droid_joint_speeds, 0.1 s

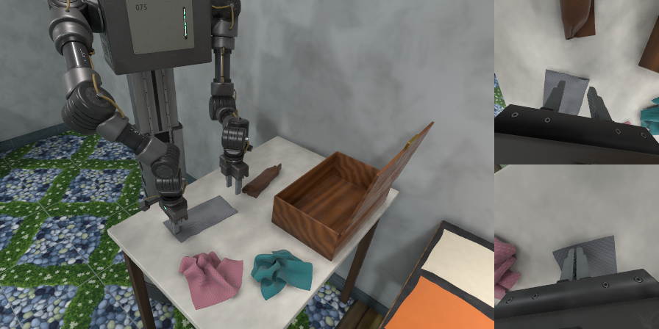R joints 67 10 -123 71 -49 -10 56, 477 -142 27, -1 0 -100, -99 -13 1, 3. L joints 10 -8 -13 90 -26 -103 -42, 450 98 92, 0 0 -100, 99 14 0, 43. Torso joints 945. Base. Camera 1234 -351 822, -69 44 -57, 52 85 4

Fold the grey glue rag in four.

[-0.06, -0.03, 0.05, -0.19, 0.00, 0.05, -0.13, 1.00, 0.00, 0.00, 0.00, 0.00, 0.00, 0.00, 0.00, 0.61, 0.000, 0.000, 0.000, 0.00]
